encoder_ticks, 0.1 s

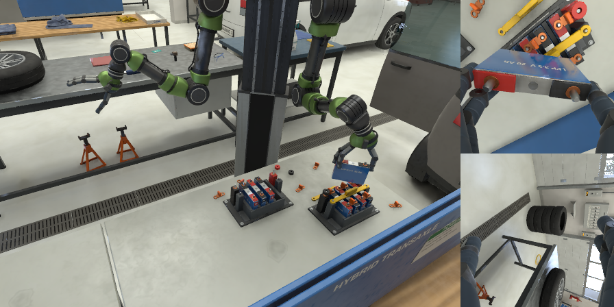R joints 61 5 126 0 -109 -1, 337 -672 389, 44 -76 -47, 24 -41 88, 126, tips 0 -75 146, 12 74 147, -12 74 147. L joints 24 -15 129 -36 -93 -123, 330 398 240, 1 0 -100, 3 100 0, 105, tips 0 62 147, 12 -69 146, -12 -51 150. Torso joints 841. Base. Camera 1259 95 911, -79 -15 -60, -20 98 3
2737,2104,3478,2048,811,2041,126,0,-75,146,12,74,147,-12,74,147,2316,1875,3513,1644,992,645,105,0,62,147,12,-69,146,-12,-51,150,841,0,0,2048

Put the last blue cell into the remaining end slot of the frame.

2737,2104,3477,2048,812,2041,126,0,-75,146,12,74,147,-12,74,147,2132,1820,3557,1636,974,682,91,0,47,150,12,-43,150,-12,-52,150,842,0,0,2048
